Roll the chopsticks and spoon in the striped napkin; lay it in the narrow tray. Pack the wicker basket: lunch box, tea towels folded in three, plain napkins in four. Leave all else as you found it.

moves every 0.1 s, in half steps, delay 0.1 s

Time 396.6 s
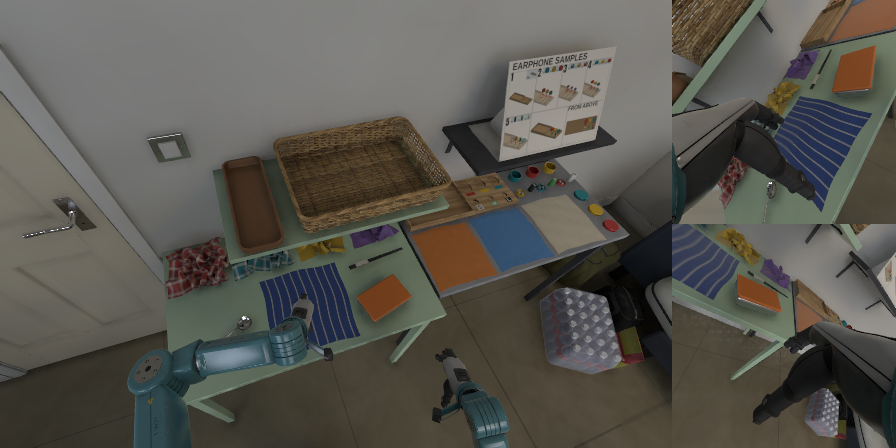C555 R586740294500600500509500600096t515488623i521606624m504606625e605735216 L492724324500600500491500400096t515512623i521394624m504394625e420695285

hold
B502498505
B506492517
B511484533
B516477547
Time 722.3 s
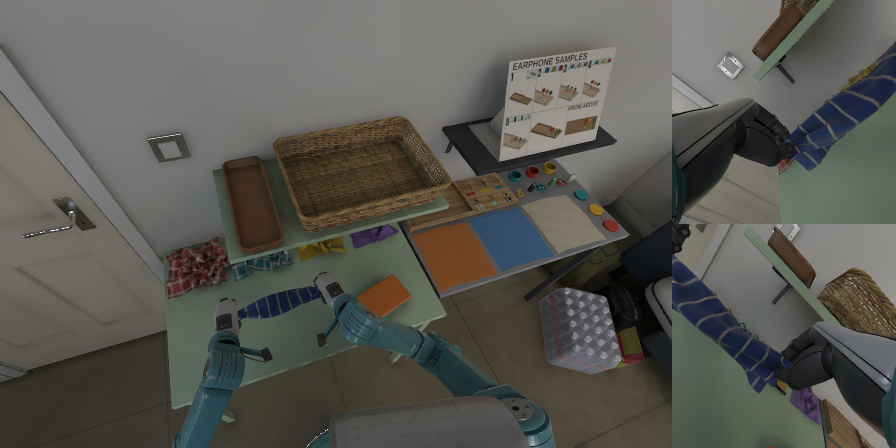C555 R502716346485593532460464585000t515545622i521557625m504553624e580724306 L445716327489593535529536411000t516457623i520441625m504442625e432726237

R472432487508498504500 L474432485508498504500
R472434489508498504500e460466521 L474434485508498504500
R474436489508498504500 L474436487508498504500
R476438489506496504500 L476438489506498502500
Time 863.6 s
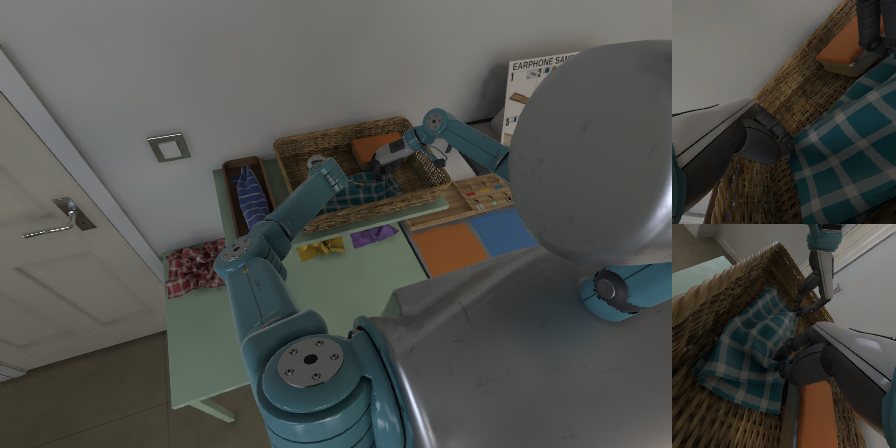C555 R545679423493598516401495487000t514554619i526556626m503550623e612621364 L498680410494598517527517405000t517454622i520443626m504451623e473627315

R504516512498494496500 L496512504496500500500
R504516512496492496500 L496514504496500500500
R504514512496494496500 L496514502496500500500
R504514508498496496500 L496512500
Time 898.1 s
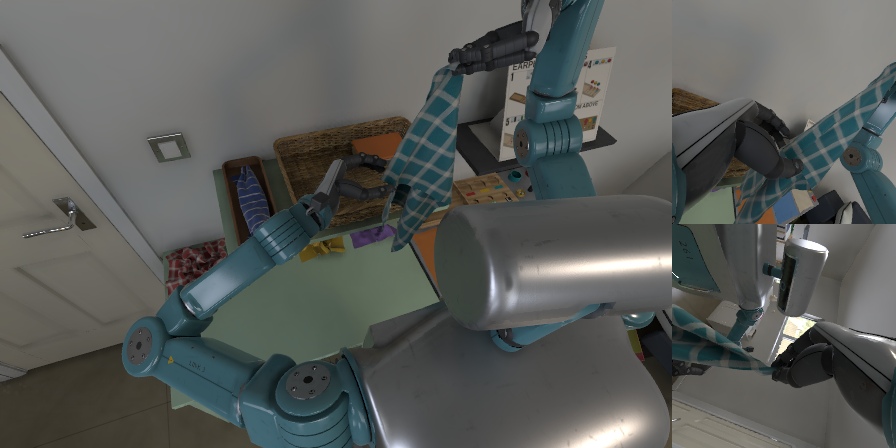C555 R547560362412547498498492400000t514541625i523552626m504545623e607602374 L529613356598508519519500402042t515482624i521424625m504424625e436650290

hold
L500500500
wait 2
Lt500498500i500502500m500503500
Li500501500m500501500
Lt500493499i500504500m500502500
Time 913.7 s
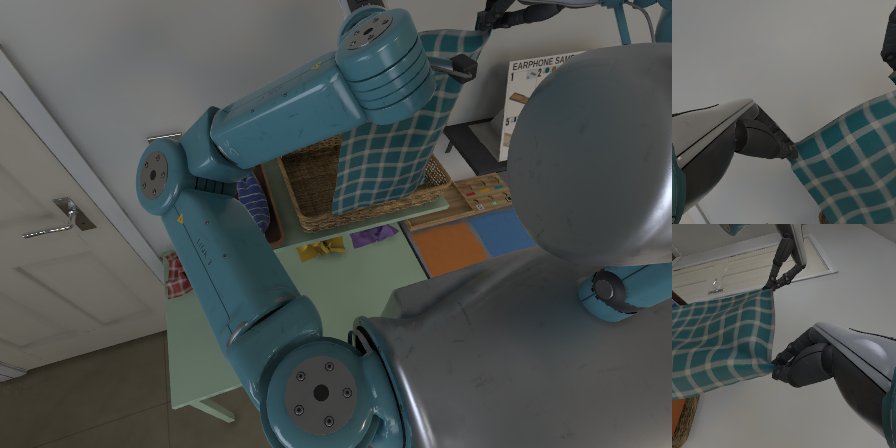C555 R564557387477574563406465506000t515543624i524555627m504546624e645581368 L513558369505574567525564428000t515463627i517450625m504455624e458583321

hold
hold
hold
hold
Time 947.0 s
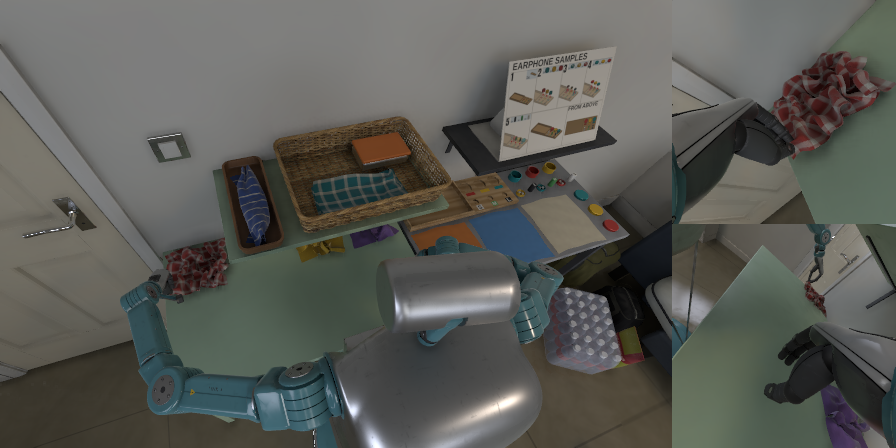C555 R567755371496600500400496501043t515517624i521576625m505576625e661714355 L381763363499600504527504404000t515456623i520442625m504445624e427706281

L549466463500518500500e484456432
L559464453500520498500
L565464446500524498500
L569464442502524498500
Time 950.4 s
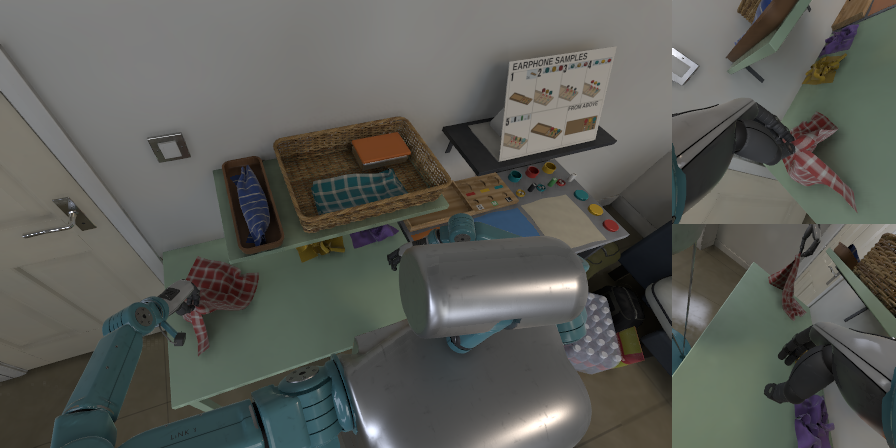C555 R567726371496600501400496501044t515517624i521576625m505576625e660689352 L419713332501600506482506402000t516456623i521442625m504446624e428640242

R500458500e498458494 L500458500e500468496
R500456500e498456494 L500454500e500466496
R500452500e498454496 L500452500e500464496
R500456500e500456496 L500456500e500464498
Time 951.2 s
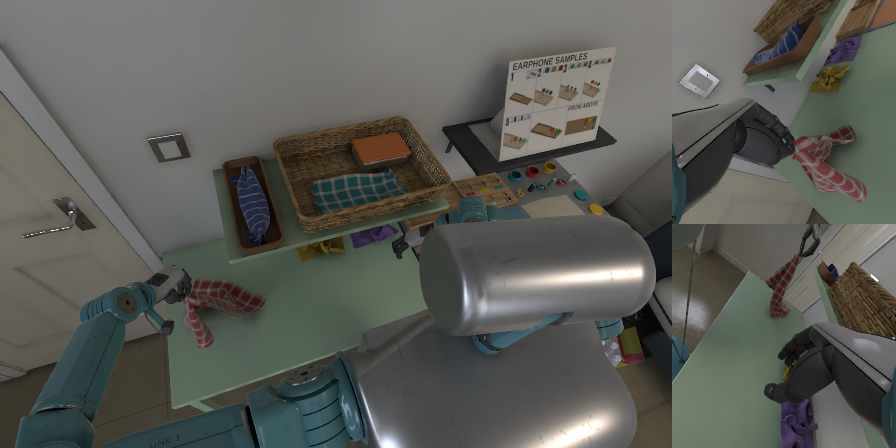C555 R566708371496600501400496501044t515517624i521576625m505576625e660670350 L419695332501600506482506402000t516456623i521442625m504446624e428626240

R500456500e498458496 L500456500e500464500
R500460500e498458496 L500460500e500464500
R500458500e498458496 L500460500e500464500
R500456500e498456498 L500454500e500462500
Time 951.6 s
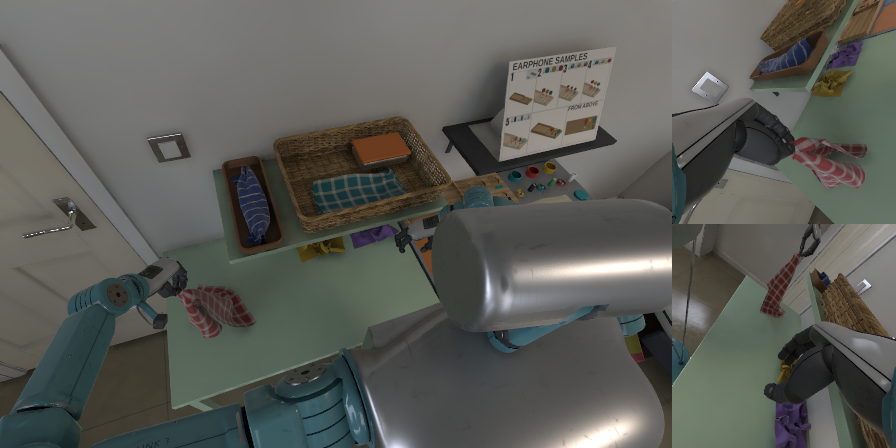C555 R567699371497600501400497501044t515517624i521576625m505576625e659661349 L419686332501600506482506402000t516456623i521442625m504446624e428618240

R500458500e498458498 L500456500e500464500
R500458502e498458498 L500458500e500464500
R500458500e498458498 L500458500e500462500
R500460500e500460498 L500460500498500500500e500464500
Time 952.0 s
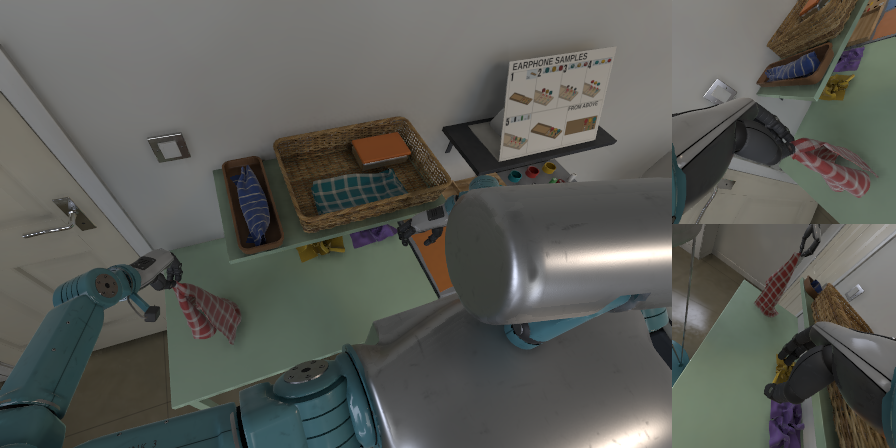C555 R567689371497600501400497501044t515517624i521576625m505576625e659652349 L419677332501600506482506402000t516456623i521442625m504446624e428610240

R500462500e498462498 L500462500e500466500
R500460500498500500500e498460498 L500462502e500464500
R500458500e498458498 L500458500e500462500
R500458500e500458498 L500458500e500460498
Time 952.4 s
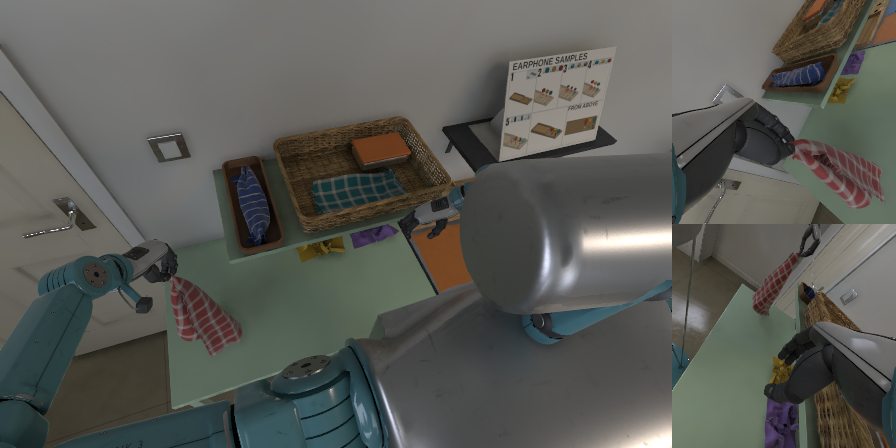C555 R566681371497600500400497501044t515517624i521576625m505576625e659644348 L419669332501600505482505402000t516456623i521442625m504446624e428602240

R500460500e500460498 L500458500e500462500
R500462500e500460498 L500462500e500464500
R500462500e500460498 L500460500e500462500
R500460500e500460498 L500460500e500460500
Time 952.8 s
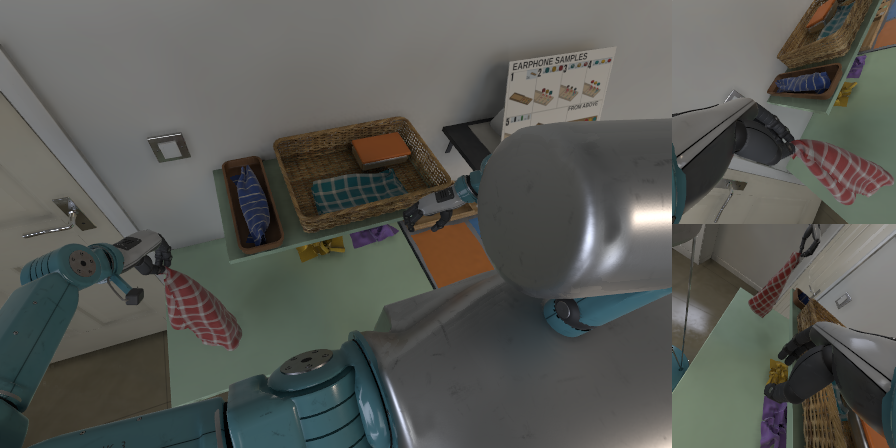C555 R566672371497600500400497501044t515517624i521576625m505576625e658635348 L419660332501600505482505402000t516456623i521442625m504446624e428594240

R500460500e500460498 L500462500e500462500
R500466500e500462496 L502466500e500464500
R500474500e500468496 L500472500e500468502
R500482500e500478496 L500480500e500476502
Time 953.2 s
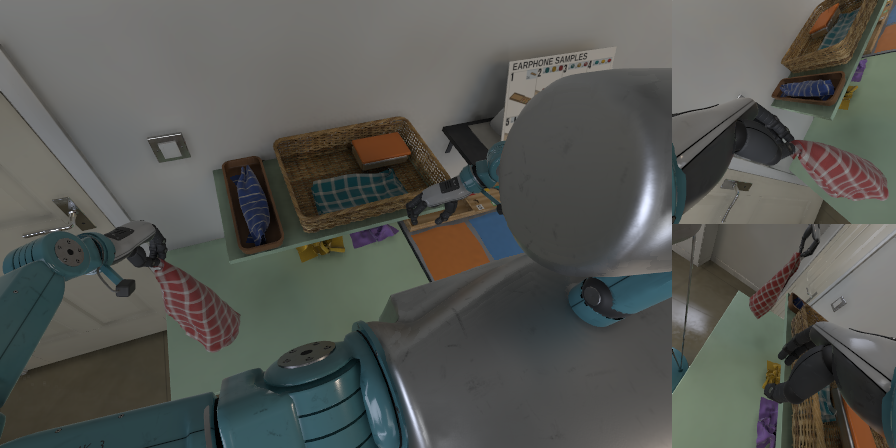C555 R566665371496600500400496501044t515517624i521576625m505576625e658626347 L419652332501600506482506402000t516456623i521442625m504446624e428586240

R500488500e500488498 L500490500e500488500
hold
hold
hold
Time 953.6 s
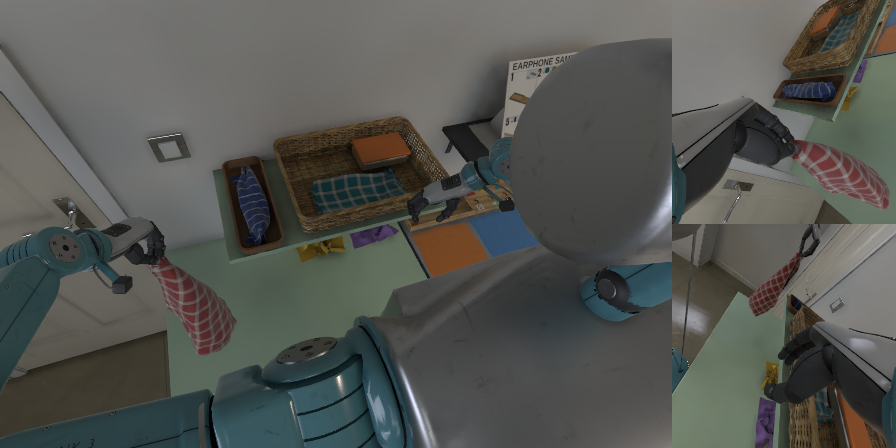C555 R567663371497600500400497501044t515517624i521576625m505576625e658623347 L419650332501600505482505402000t516456623i521442625m504446624e428583240

hold
hold
hold
hold
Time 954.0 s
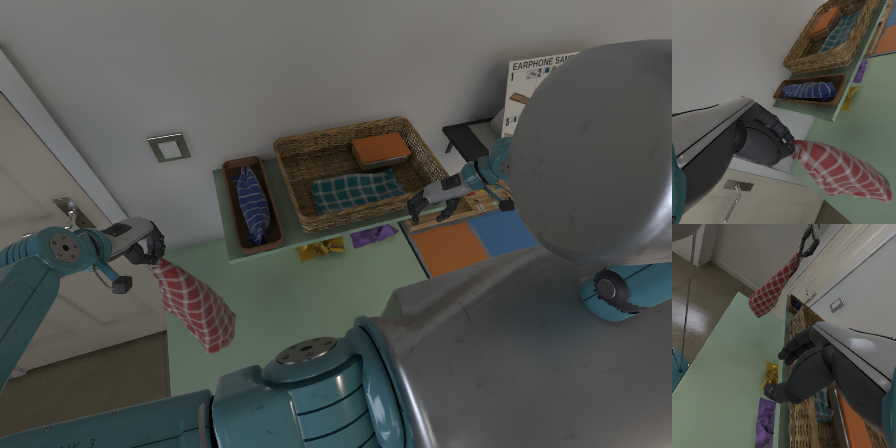C555 R566663371496600500400496501044t515517624i521576625m505576625e658623347 L419650332501600505482505402000t516456623i521442625m504446624e428583240

hold
R500500500
hold
hold
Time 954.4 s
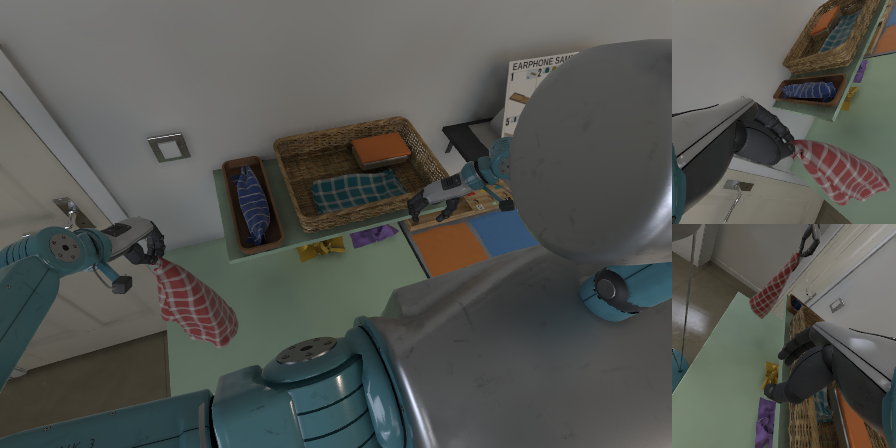C555 R567663371497600500400496501044t515517624i521576625m505576625e658623347 L419650332501600505482505402000t516456623i521442625m504446624e428583240

hold
hold
hold
hold
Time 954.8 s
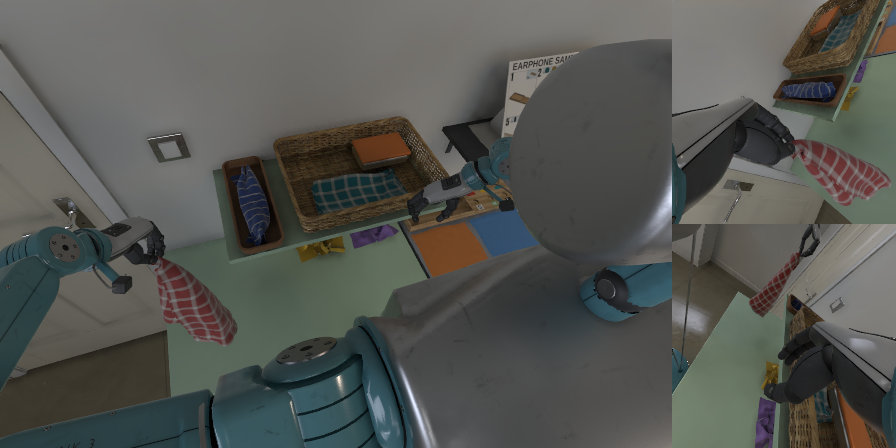C555 R566663371497600500400497501044t515517624i521576625m505576625e658623347 L419650332501600505482505402000t516456623i521442625m504446624e428583240

hold
hold
hold
hold
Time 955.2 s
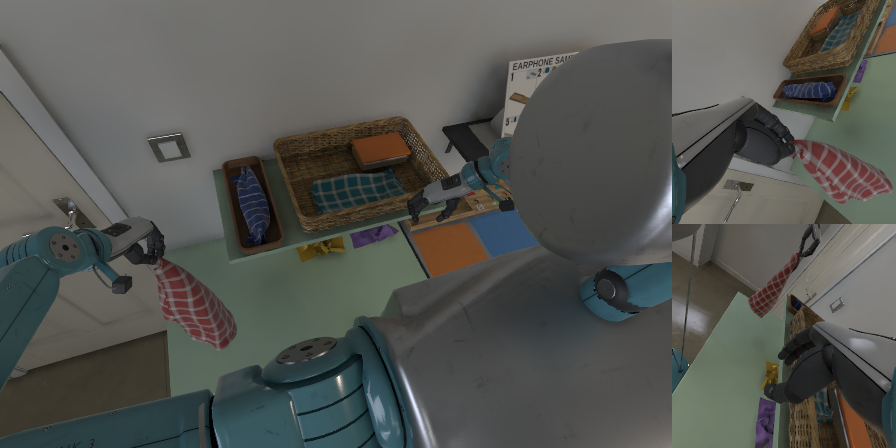C555 R566663371497600500400497501044t515517624i521576625m505576625e658623347 L419650332501600505482505402000t516456623i521442625m504446624e428583240

hold
hold
hold
hold
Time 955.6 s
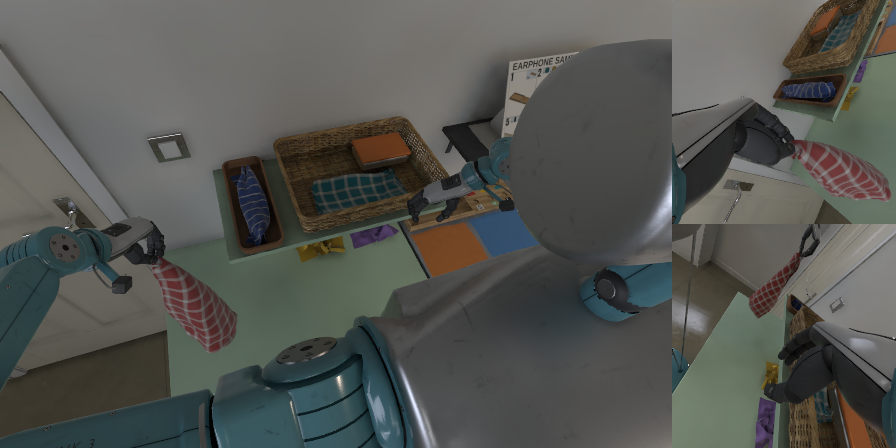C555 R566663371496600500400496501044t515517624i521576625m505576625e658623347 L419650332501600505482505402000t516456623i521442625m504446624e428583240

hold
hold
hold
hold
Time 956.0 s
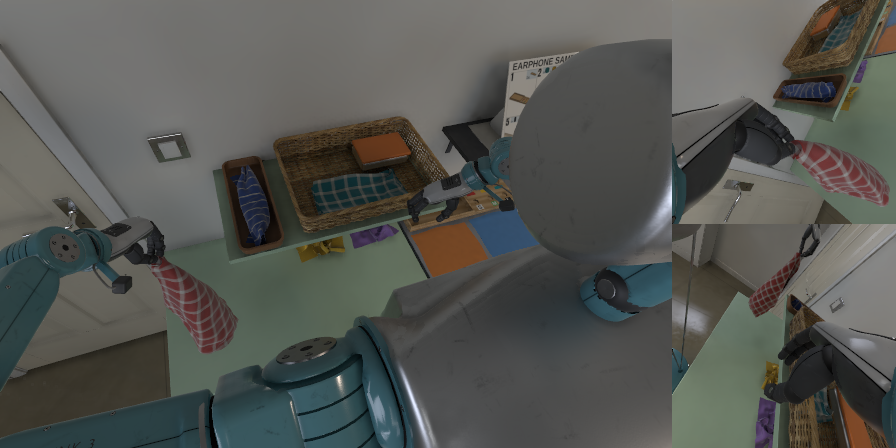C555 R566663371497600500400496501044t515517624i521576625m505576625e658623347 L419650332501600505482505402000t516456623i521442625m504446624e428583240

hold
hold
hold
hold
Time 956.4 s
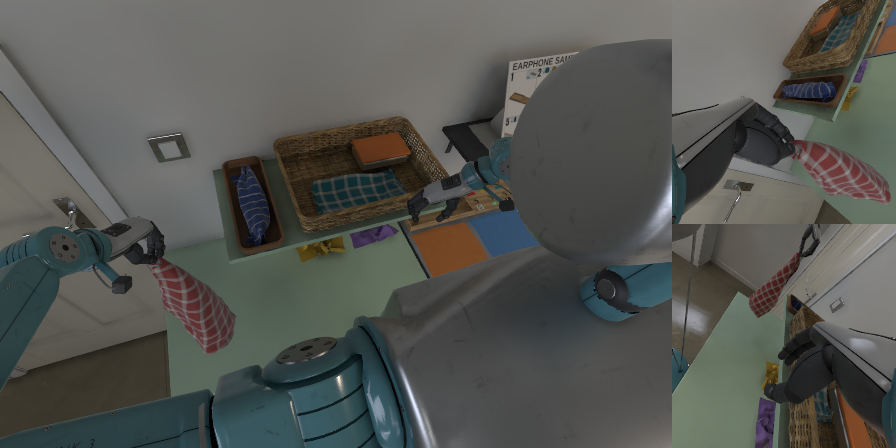C555 R566663371497600500400497501044t515517624i521576625m505576625e658623347 L419650332501600505482505402000t516456623i521442625m504446624e428583240

hold
hold
hold
hold
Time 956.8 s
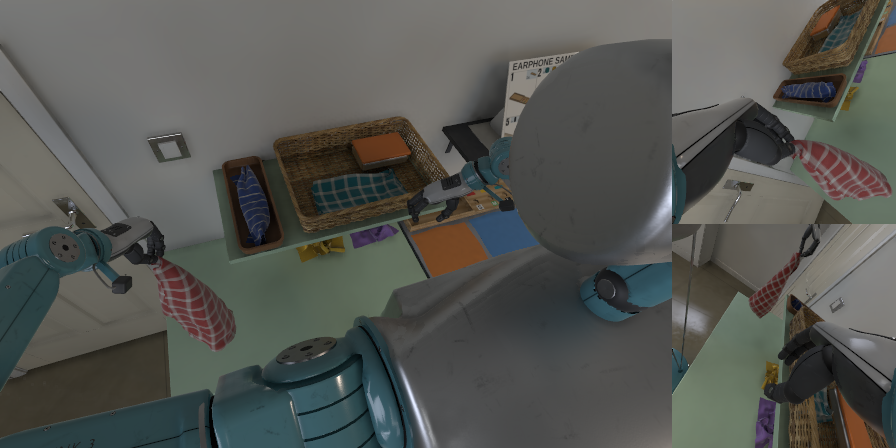C555 R566663371497600500400497501044t515517624i521576625m505576625e658623347 L419650332501600505482505402000t516456623i521442625m504446624e428583240

hold
hold
hold
hold
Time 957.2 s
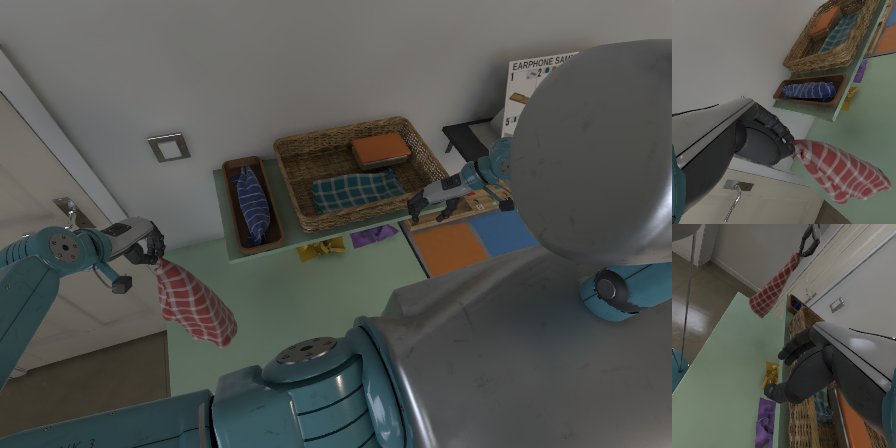C555 R566663371497600500400497501044t515517624i521576625m505576625e658623347 L419650332501600505482505402000t516456623i521442625m504446624e428583240

hold
hold
hold
hold
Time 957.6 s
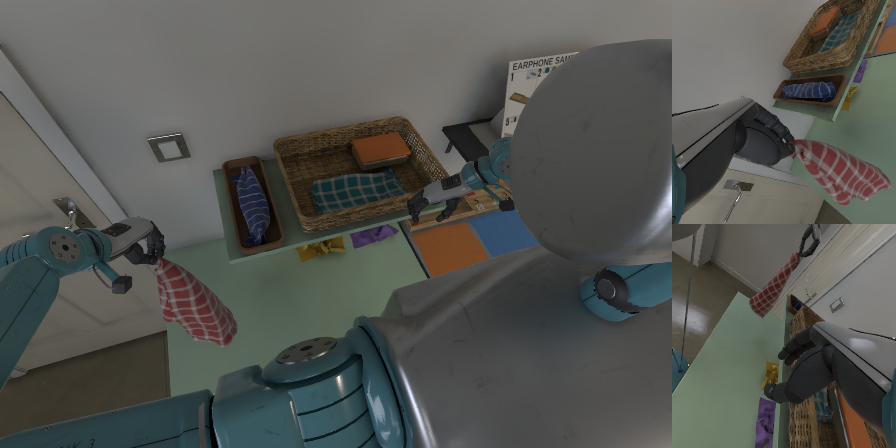C555 R566663371497600500400497501044t515517624i521576625m505576625e658623347 L419650332501600505482505402000t516456623i521442625m504446624e428583240

hold
hold
hold
hold
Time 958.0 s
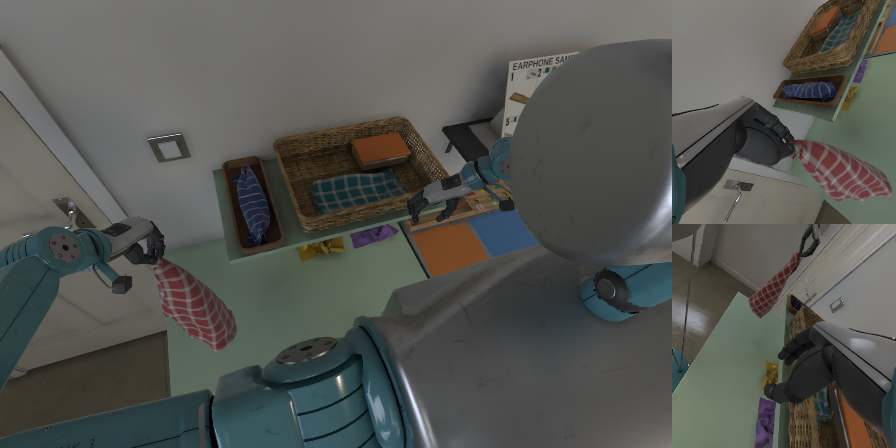C555 R566663371497600500400496501044t515517624i521576625m505576625e658623347 L419650332501600505482505402000t516456623i521442625m504446624e428583240

hold
hold
hold
hold
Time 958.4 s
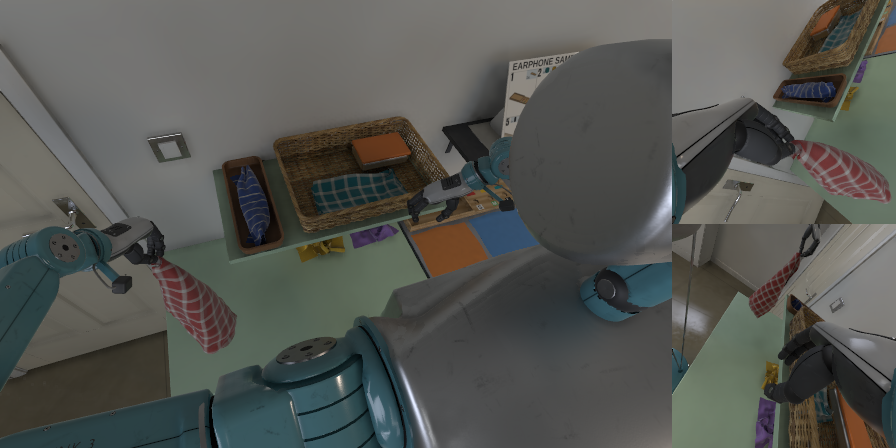C555 R566663371497600500400497501044t515517624i521576625m505576625e658623347 L419650332501600505482505402000t516456623i521442625m504446624e428583240

hold
hold
hold
hold
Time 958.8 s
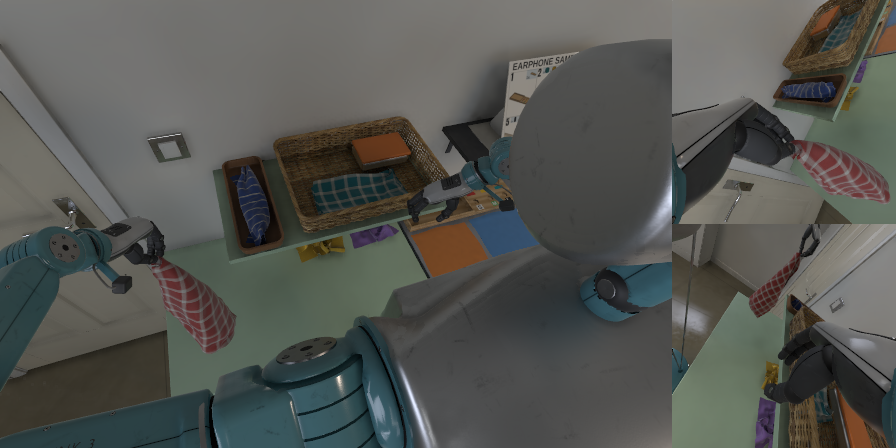C555 R566663371497600500400497501044t515517624i521576625m505576625e658623347 L419650332501600505482505402000t516456623i521442625m504446624e428583240

hold
hold
hold
hold
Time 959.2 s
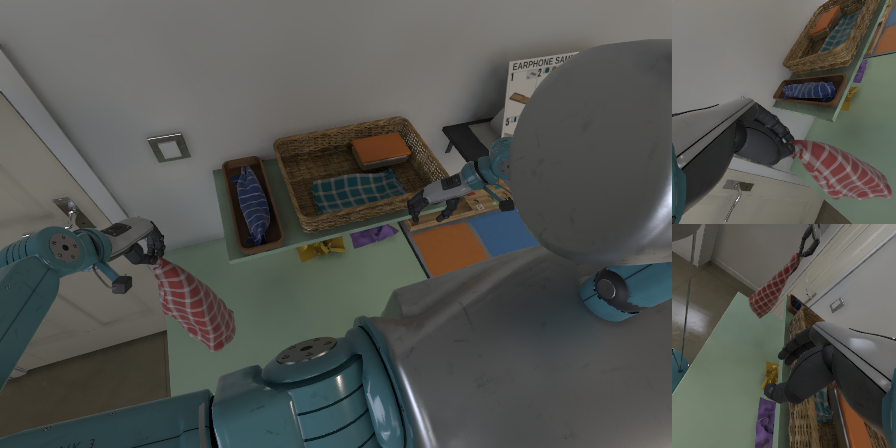C555 R566663371497600500400496501044t515517624i521576625m505576625e658623347 L419650332501600505482505402000t516456623i521442625m504446624e428583240

hold
hold
hold
hold
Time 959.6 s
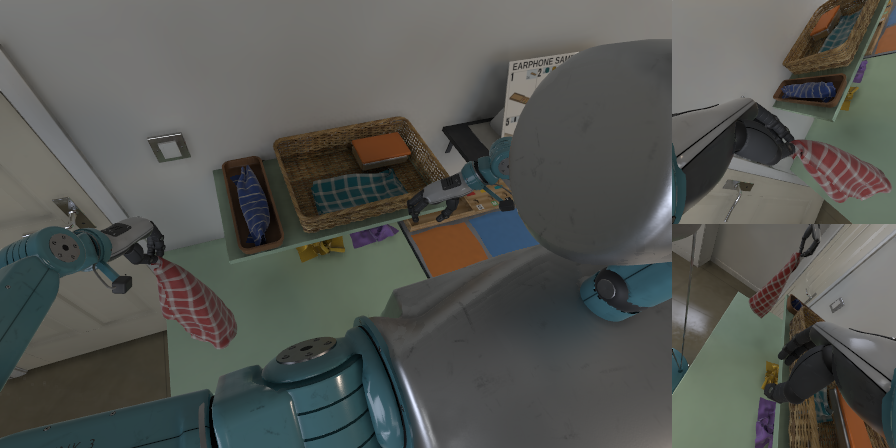C555 R566663371497600500400497501044t515517624i521576625m505576625e658623347 L419650332501600505482505402000t516456623i521442625m504446624e428583240

hold
hold
hold
hold
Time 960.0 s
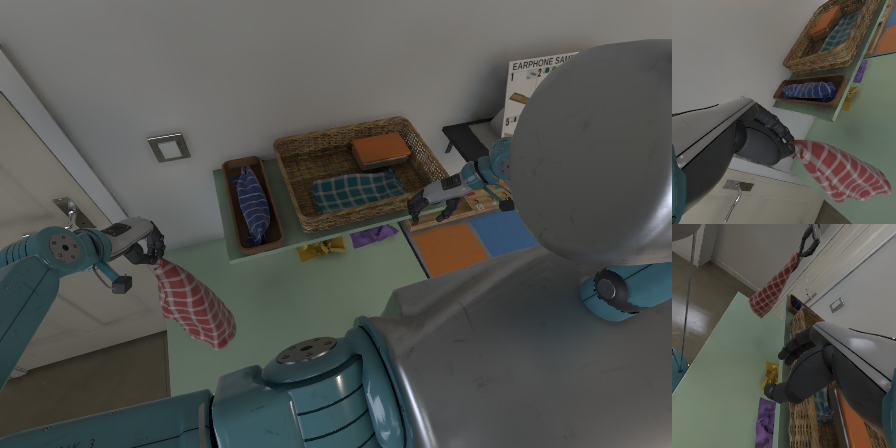C555 R566663371497600500400497501044t515517624i521576625m505576625e658623347 L419650332501600505482505402000t516456623i521442625m504446624e428583240

hold
hold
hold
hold
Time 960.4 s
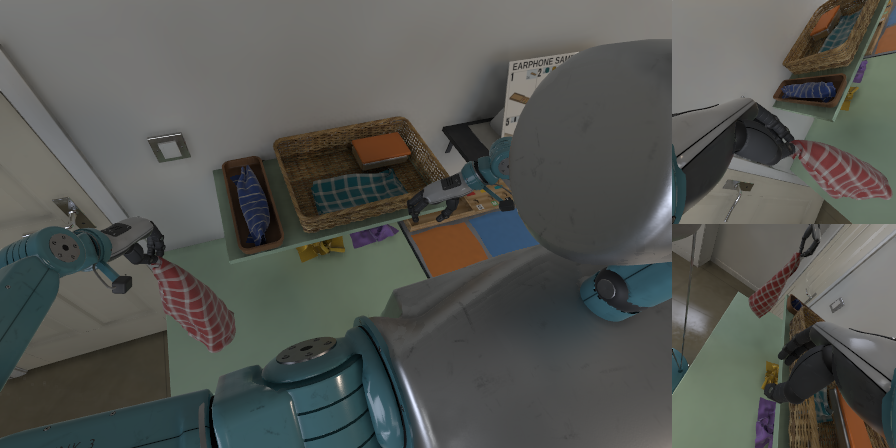C555 R566663371497600500400497501044t515517624i521576625m505576625e658623347 L419650332501600505482505402000t516456623i521442625m504446624e428583240

hold
hold
hold
hold
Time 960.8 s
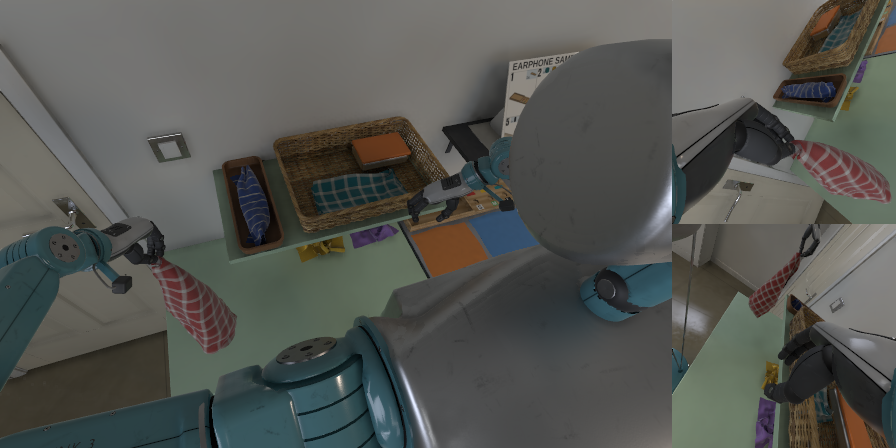C555 R566663371497600500400497501044t515517624i521576625m505576625e658623347 L419650332501600505482505402000t516456623i521442625m504446624e428583240

hold
hold
hold
hold
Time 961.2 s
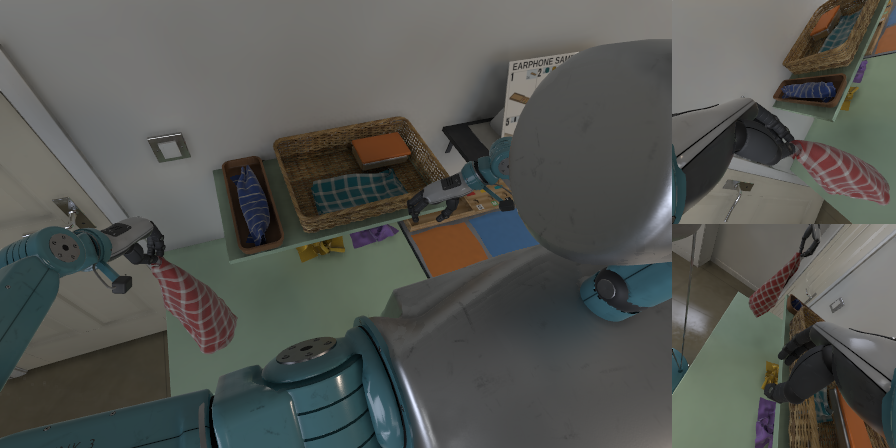C555 R566663371497600500400496501044t515517624i521576625m505576625e658623347 L419650332501600505482505402000t516456623i521442625m504446624e428583240

hold
hold
hold
hold
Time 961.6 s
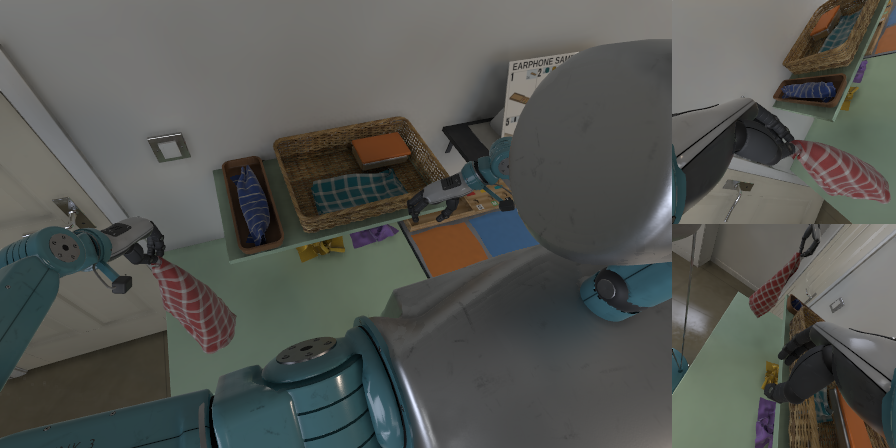C555 R566663371497600500400496501044t515517624i521576625m505576625e658623347 L419650332501600505482505402000t516456623i521442625m504446624e428583240

hold
hold
hold
hold
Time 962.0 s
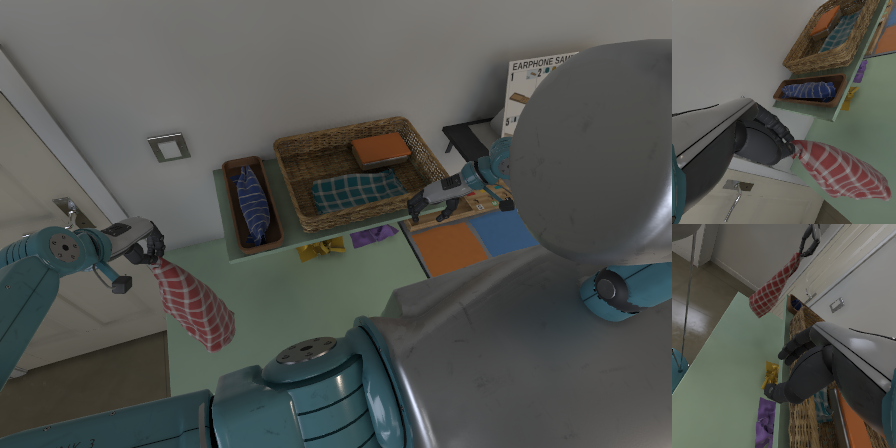C555 R566663371497600500400497501044t515517624i521576625m505576625e658623347 L419650332501600505482505402000t516456623i521442625m504446624e428583240

hold
hold
hold
hold
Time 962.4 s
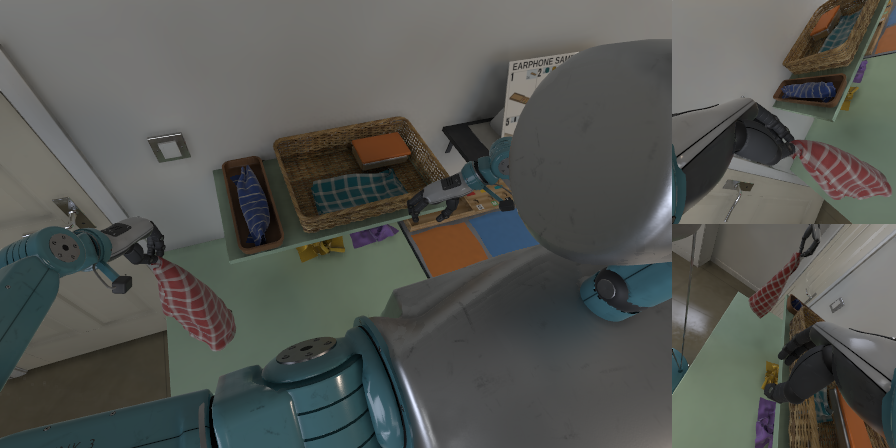C555 R566663371497600500400497501044t515517624i521576625m505576625e658623347 L419650332501600505482505402000t516456623i521442625m504446624e428583240

hold
hold
hold
hold
